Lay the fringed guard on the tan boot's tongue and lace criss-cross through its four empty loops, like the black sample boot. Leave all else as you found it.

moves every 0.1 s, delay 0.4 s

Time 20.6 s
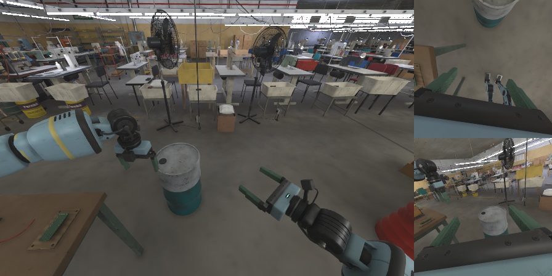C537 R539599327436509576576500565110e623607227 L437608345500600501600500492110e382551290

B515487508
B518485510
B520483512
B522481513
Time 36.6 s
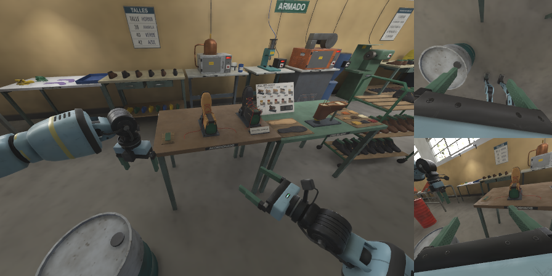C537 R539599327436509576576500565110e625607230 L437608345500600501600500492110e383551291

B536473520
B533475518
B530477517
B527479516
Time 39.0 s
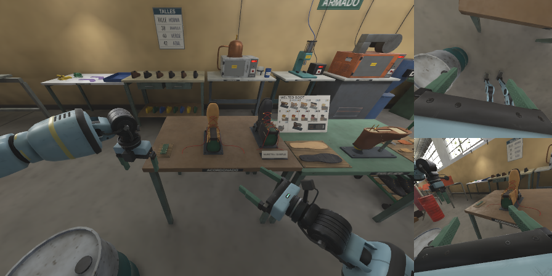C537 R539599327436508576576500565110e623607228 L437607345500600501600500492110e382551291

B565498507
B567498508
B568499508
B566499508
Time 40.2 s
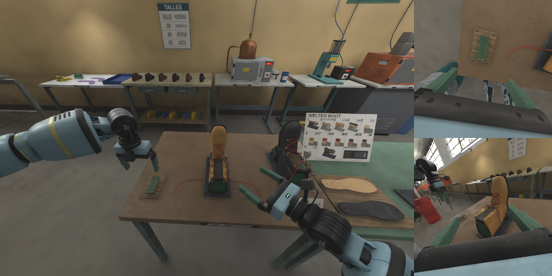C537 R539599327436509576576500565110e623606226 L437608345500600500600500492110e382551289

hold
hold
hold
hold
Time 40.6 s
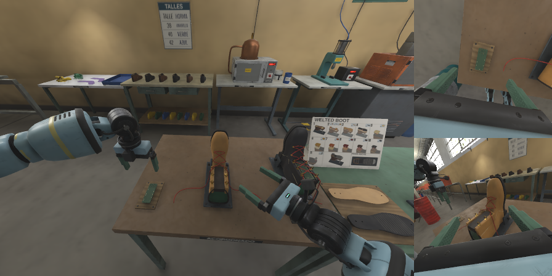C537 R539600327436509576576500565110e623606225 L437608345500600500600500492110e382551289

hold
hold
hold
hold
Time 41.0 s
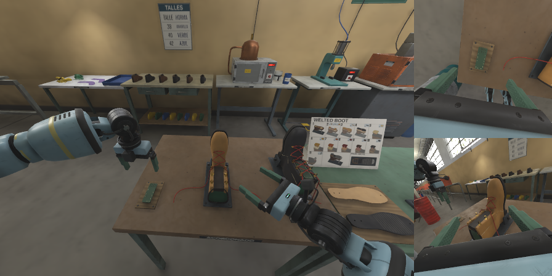C537 R539599327436509576576500565110e623607226 L437608345500600501600500492110e382551290

R497509502500500500460 L497521496500499500460
R495518504500499500460e491509500 L495541492500499500460
R493522505500499500460e491509501 L495551492499499500464
R493520506500500500460 L497546495500499500500
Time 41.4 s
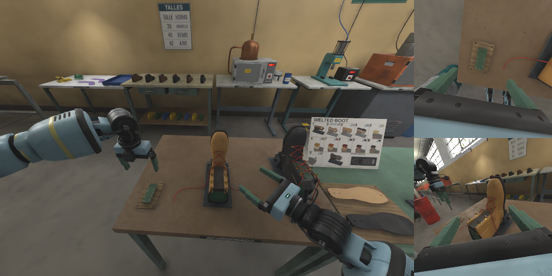C537 R539599327436509576576500565110e623607226 L437608345500600501600500492110e382551290

R495519505500500500460 L498540496
R496517504500499500460 L499533497
R497512503500499500470 L499523498
R498509502 L499516499
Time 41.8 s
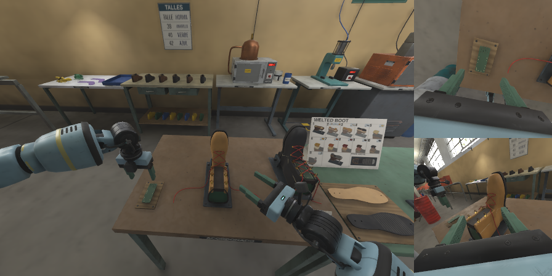C537 R538605328435509575576500565071e621609226 L435622343500600500600500494073e381556288

L500507500
R499501500
hold
hold
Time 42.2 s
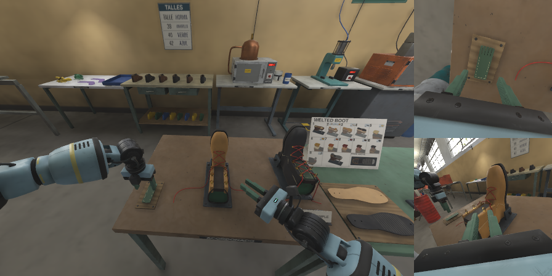C537 R536612330434509575575500566014e619610228 L435636341500600500600500494066e381563288

hold
L500509501
L500518501
L499523501
L499520501500499500500
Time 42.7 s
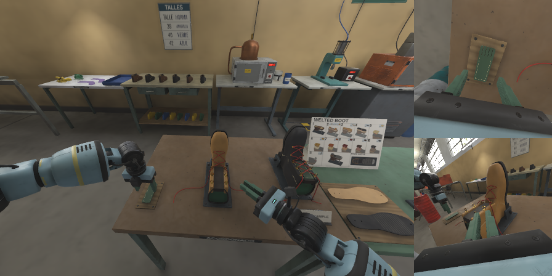C537 R535613330434509575575500566013e618611228 L435638341500600500600500494066e382563288

L500516500
L501511500
L500506500
hold
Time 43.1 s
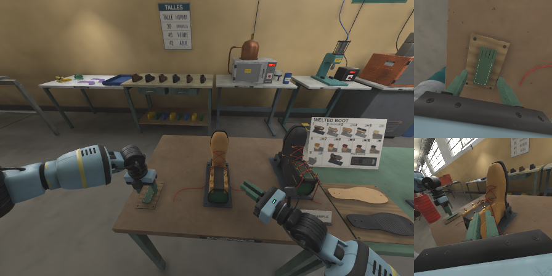C537 R535613330434509575575500566013e618611228 L435644342500600500600500494066e383566288

L500500500
hold
L500500500500500500497
hold
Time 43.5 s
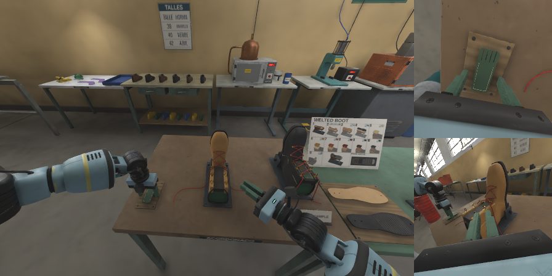C537 R535613330434509575575500566013e618611228 L435649342500600500600500495066e384568289

L500500500500500500497
hold
L500500500500500500497
hold
L500500500500500500497
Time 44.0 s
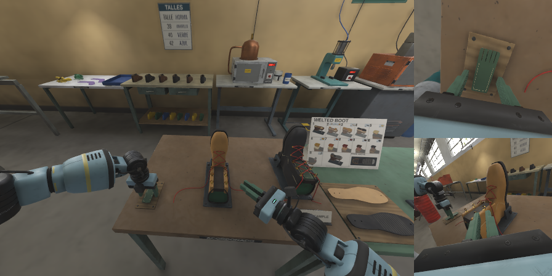C537 R535613330434509575575500566013e618611228 L435649342500600500600500495063e384568289

hold
L500500500500500500497
hold
L500500500500500500497
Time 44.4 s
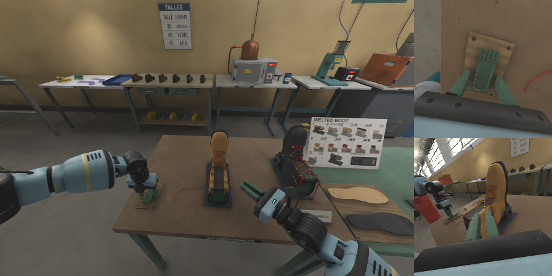C537 R535613330434509575575500566013e618611228 L435649342500600500600500495057e384568289

hold
L500500500500500500497
hold
L500500500500500500497
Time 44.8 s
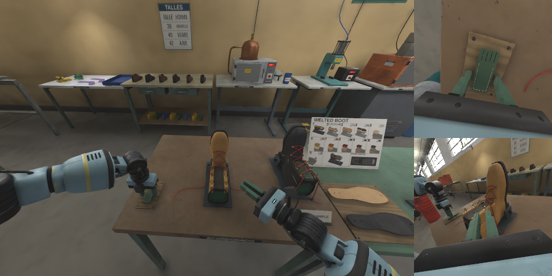C537 R535613330434509575575500566013e618611228 L435649342500600500600500495051e384568289

hold
L500500500500500500497
hold
L500500500500500500497
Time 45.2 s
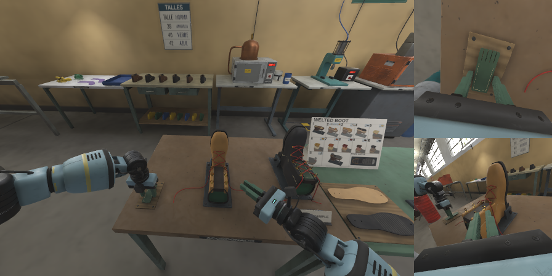C537 R535613330434509575575500566013e618611228 L435649342500600500600500495045e384568289

hold
L501496500
L505474500
L512451500e497477503
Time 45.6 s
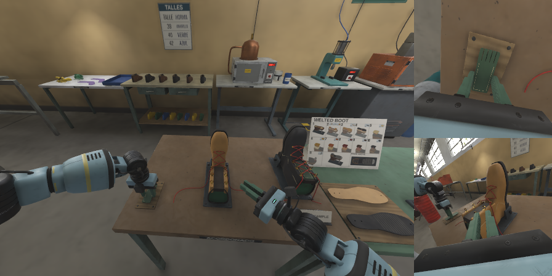C537 R535613330434509575575500566013e618611228 L435649342500600500600500495039e384568289

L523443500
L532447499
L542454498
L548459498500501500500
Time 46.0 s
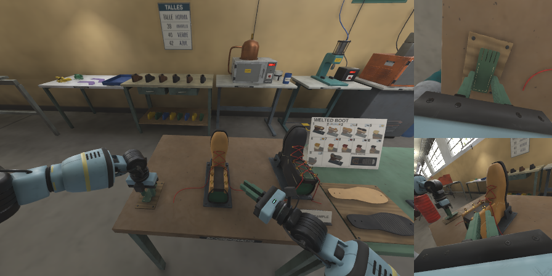C537 R535613330434509575575500566013e618611228 L436645342500600500600500495037e384567289

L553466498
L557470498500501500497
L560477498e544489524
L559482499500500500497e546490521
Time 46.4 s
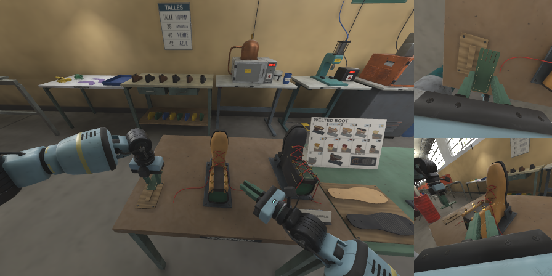C537 R535614331434509575575500566013e618611229 L446625341500600500600500495037e387558294

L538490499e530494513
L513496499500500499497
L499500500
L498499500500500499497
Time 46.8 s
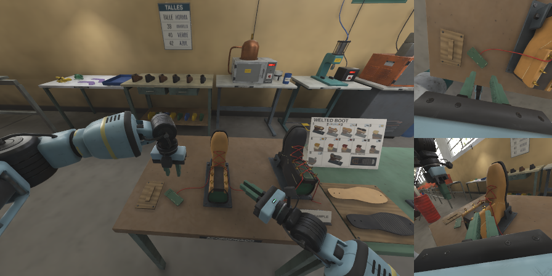C537 R535614330434509575575500566013e618611229 L469610340500600500600500494033e404553304

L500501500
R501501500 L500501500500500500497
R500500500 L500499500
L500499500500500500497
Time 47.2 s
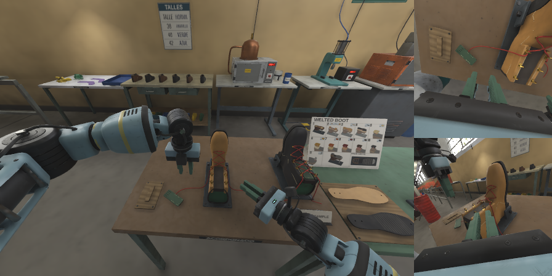C537 R535613330434509575575500566013e618611228 L482606339500600500600500494027e411551307

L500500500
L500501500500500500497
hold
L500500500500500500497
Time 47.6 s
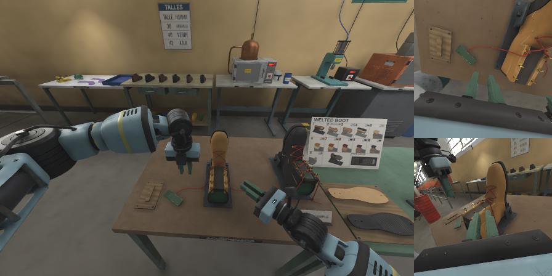C537 R535613330434509575575500566013e618611228 L482606339500600500600500494021e411551307

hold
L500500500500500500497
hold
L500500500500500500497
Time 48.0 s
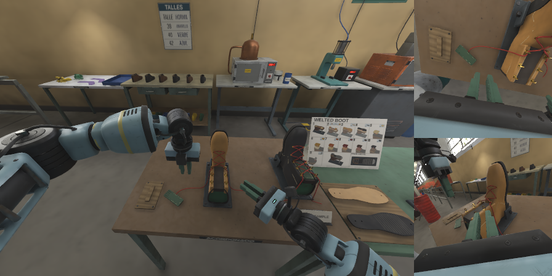C537 R535613330434509575575500566013e618611228 L482606339500600500600500494015e411551307

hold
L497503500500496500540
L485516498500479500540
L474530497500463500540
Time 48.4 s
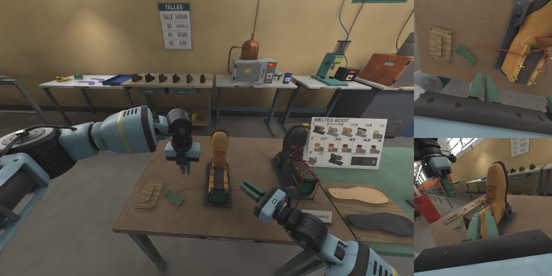C537 R535613330434509575575500566013e618611228 L482606339500600500600500494009e411551307

R500500500 L471539496500456500540
L476541497500455500536
L481543497500456500500
L486541498500461500500
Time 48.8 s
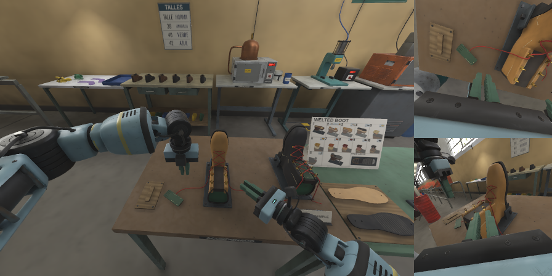C537 R535613330434509575575500566013e618611228 L479609339500600500600500507016e408553306

L489536498500475500500
L492529499500488500500
L494521500
L497514500
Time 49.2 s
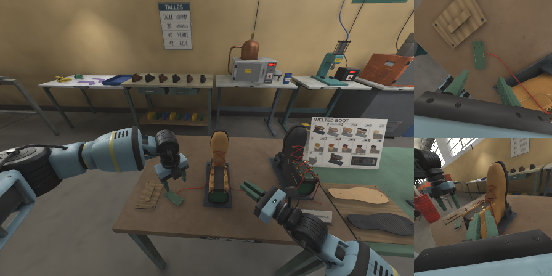C537 R535613330434509575575500566013e619611228 L469626338500600500574500567066e401562302

L499507499
hold
hold
L500500500500500500497
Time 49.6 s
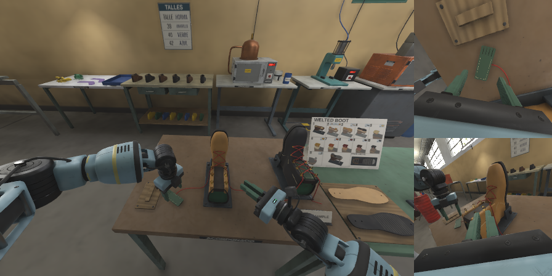C537 R535613330434509575575500566013e619611228 L465639338500600500556500583066e399568299

L500501500
L500503501500500500497
L500505501500500499500
L500505501499500499497
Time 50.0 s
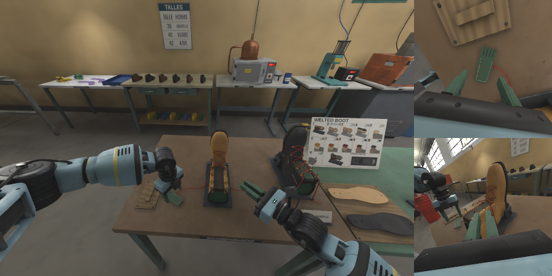C537 R535613330434509575575500566013e618611228 L465641337500600500556500583066e399569299

L499504500499500499500
L500504500500500498497
L500505500
L500506500499500499497
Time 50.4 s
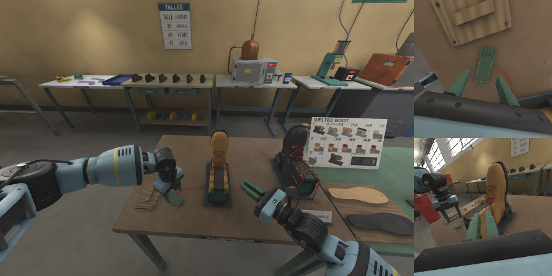C537 R535613330434509575575500566013e618611228 L465642337501600500556500583060e399570299

L500505500499500499500
L500505500
L500505501500500499500
L500505500499500498500
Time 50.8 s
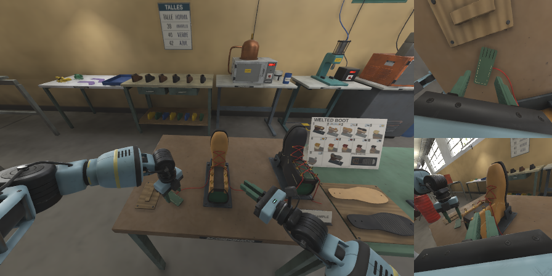C537 R535613330434509575575500566013e618611228 L465644338503600499556499583054e399571298

L500504500
L500505500500500499500
L501505500500500499500
L500505500
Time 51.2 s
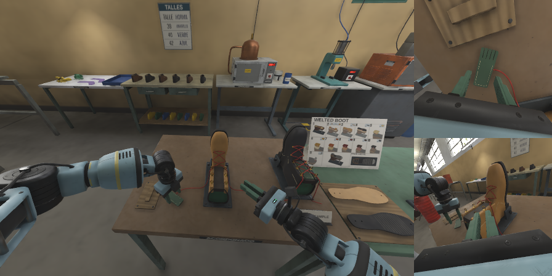C537 R535613330434509575575500566013e618611228 L465647338504600498556499583051e399572298

L500505500e501499501
L500505500
L501505500
L501505500
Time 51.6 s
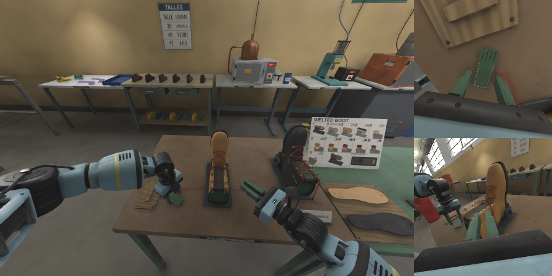C537 R535613330434509575575500566013e618611228 L465649338506600498556499583051e399573298

L500504500
hold
hold
L501500500500500500497
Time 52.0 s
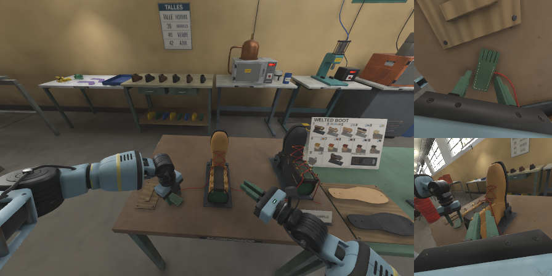C537 R535613330434509575575500566013e618611228 L465651338506600498556498583051e400574298

hold
L500500500500500500497
hold
L500499500500500500497
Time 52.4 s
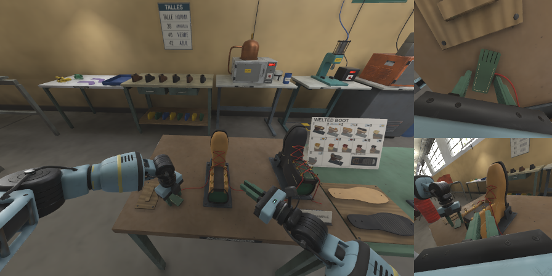C537 R535613330434509575575500566013e618611228 L465652338506600497556498583051e400574298

hold
L500500500500500500497
hold
L500500500500500500497
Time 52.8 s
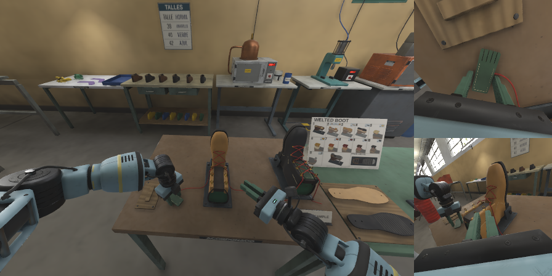C537 R535613330434509575575500566013e618611228 L465652338506600497556498583045e400574298

L500500500
hold
L502485500500504500500
L504461500501511500500
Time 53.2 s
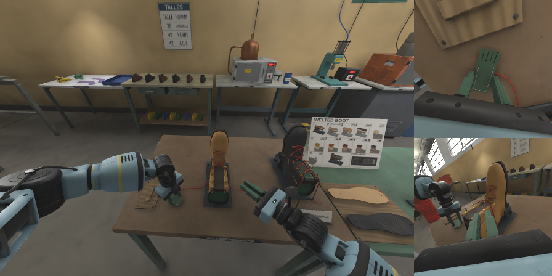C537 R535613330434509575575500566013e618611228 L465652338506600497556499583038e400574298

L509445501501518501500
L515445500501523502500
R501501500 L523448500501526501500
L529449501501527501500
L535455501501527502500
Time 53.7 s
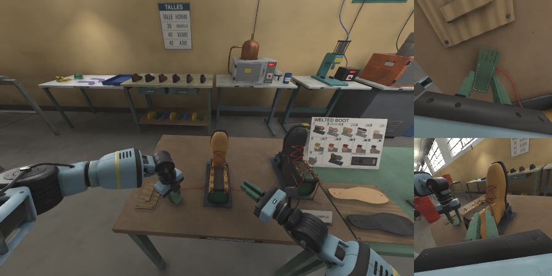C537 R535613330434509575575500566013e619611228 L466644338506600498562498578038e399570298

L542460501501527501500
L548468501501527501500
L552474502502527501500
L552484502502524501500
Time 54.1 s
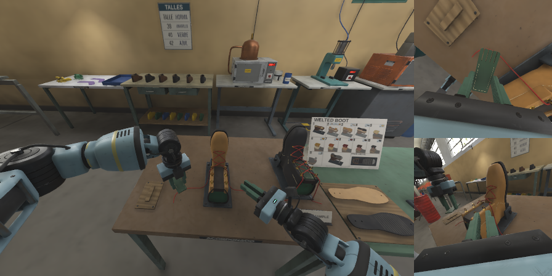C537 R535613330434509575575500566013e619610228 L475621338504600498586498551038e404560303

L549494503501519501500
L540504503501511501500
L530512503501504500500
L519515503
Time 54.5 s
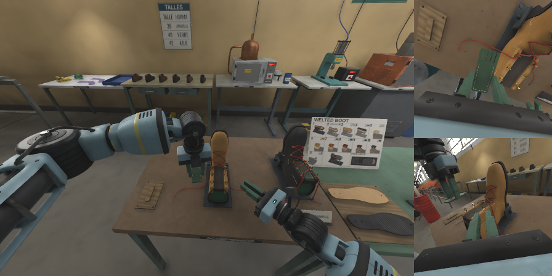C537 R535613330434509575575500566013e619610228 L494607338501600499599499512038e422553310

L509514503
L503509502
L500504501500500500500
hold
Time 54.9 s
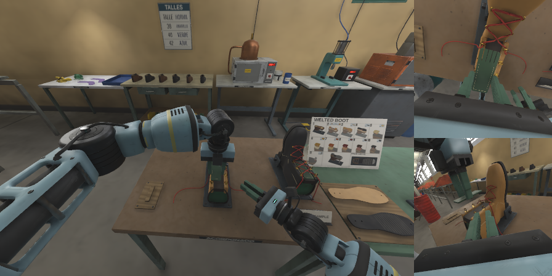C537 R535613330434509575575500566013e618610228 L512607339499600500600501493038e440553311

hold
L500501500
L500503501
L499504501
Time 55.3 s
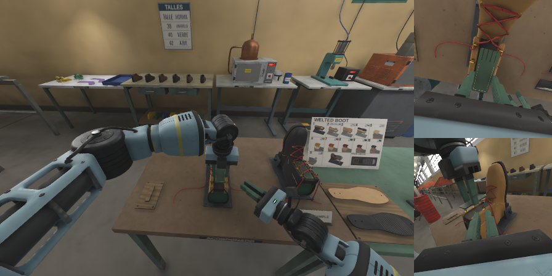C537 R535613330434509575575500566013e619610228 L515611340500600500600500493038e443555311

L499504501
L499505501
L500505500
L500505500500500499500
L500505500
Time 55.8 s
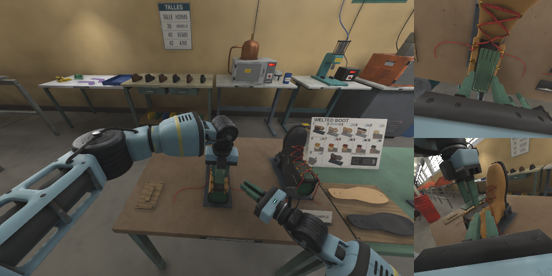C537 R535613330434509575575500566013e619610228 L514612340500600500600500493038e443555311

L500505500
L500505500500500500497
L500505500
L500505500
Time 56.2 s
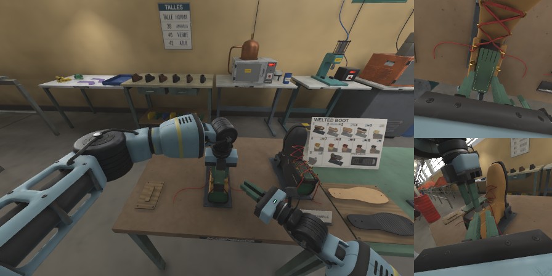C537 R535613330434509575575500566013e619610228 L514614340500600500600500493038e442556311

L500505500
L500505500
L500505500
L500505500
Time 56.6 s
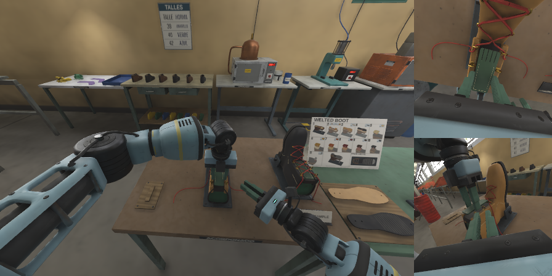C537 R535613330434509575575500566013e619610228 L514617340501600500600500494037e442558311

L500505500
L500500500
hold
hold
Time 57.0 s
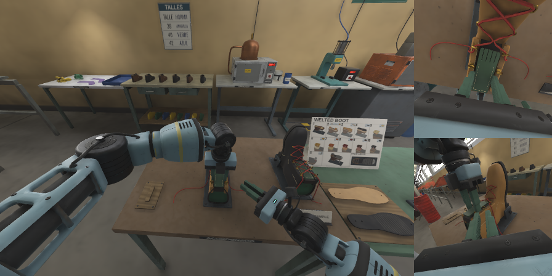C537 R535613330434509575575500566013e619610228 L514619340501600500600500494037e442559311

hold
hold
hold
L500500500500500500509
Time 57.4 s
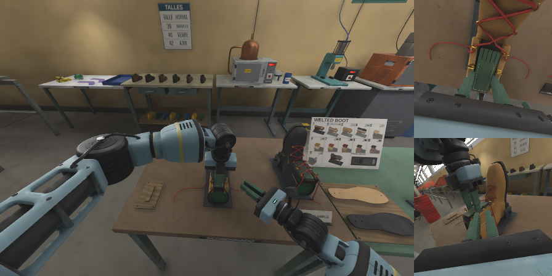C537 R535613330434509575575500566013e619610228 L514619340500600500600500493037e442559311

hold
hold
L500491500
L499481500
L483476501500501500500
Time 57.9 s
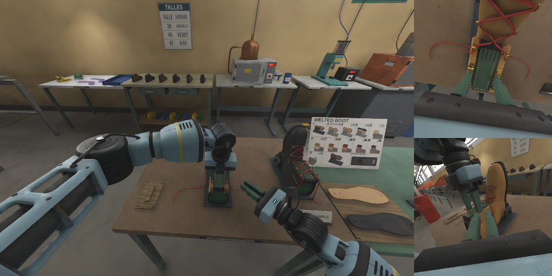C537 R535613330434509575575500566013e619610228 L514619340500600500600500494046e442559311

L462477503499503500500
L447488504499504500500
L442501505500504500500
L443515505500504500500
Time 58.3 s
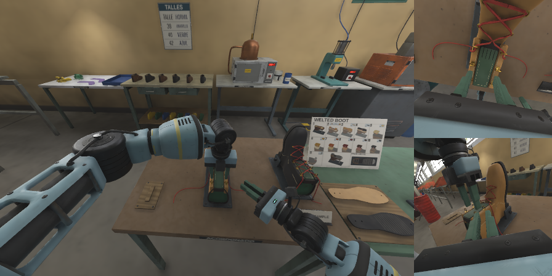C537 R535613330434509575575500566013e619610228 L514615340500600500600500493046e442557311

L447524505499504501500
L453534505499504501500
L458542505500503500500
L468545505500503500500
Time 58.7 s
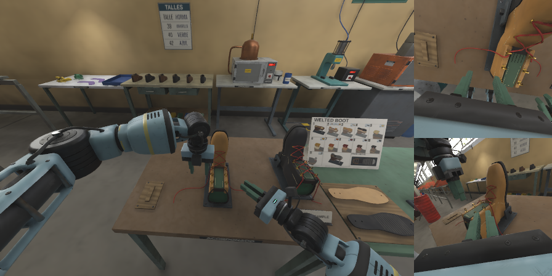C537 R535613330434509575575500566013e619610228 L491611342501600500599499488046e423554310

L477545504500503501500
L484541503500503501500
L490534503500503500500
L494526502
